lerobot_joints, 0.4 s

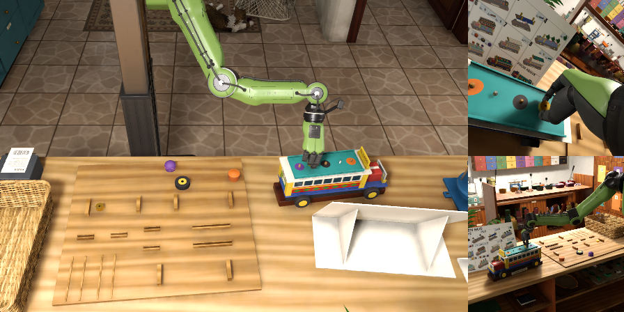R joints 24 38 70 -94 82, 479 -552 165, 0 5 -100, -14 -99 -5, 9, tips 13 30 124, 17 63 125, 6 45 69, -10 42 61. Torso joints 893. Base. Camera 106 -1492 1172, 9 69 -72, 100 -8 4
{"j1.pos": 23.9, "j2.pos": 37.8, "j3.pos": 69.9, "j4.pos": -94.2, "j5.pos": 82.0, "grip.pos": 10, "thumb_x.pos": 13.1, "thumb_y.pos": 29.6, "thumb_z.pos": 124.5, "index_x.pos": 17.5, "index_y.pos": 63.3, "index_z.pos": 125.3, "middle_x.pos": 6.1, "middle_y.pos": 44.8, "middle_z.pos": 69.1, "ring_x.pos": -10.0, "ring_y.pos": 41.9, "ring_z.pos": 61.5, "t1.pos": 892.6, "forward.pos": 0.0, "left.pos": 0.0, "turn_left.pos": 0.0}

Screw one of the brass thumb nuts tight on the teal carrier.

{"j1.pos": 24.0, "j2.pos": 37.8, "j3.pos": 69.8, "j4.pos": -94.3, "j5.pos": 81.9, "grip.pos": 17, "thumb_x.pos": 14.4, "thumb_y.pos": 25.2, "thumb_z.pos": 124.5, "index_x.pos": 16.5, "index_y.pos": 68.7, "index_z.pos": 125.9, "middle_x.pos": 6.1, "middle_y.pos": 44.8, "middle_z.pos": 68.7, "ring_x.pos": -9.9, "ring_y.pos": 41.9, "ring_z.pos": 61.1, "t1.pos": 892.7, "forward.pos": 0.1, "left.pos": 0.0, "turn_left.pos": 0.0}
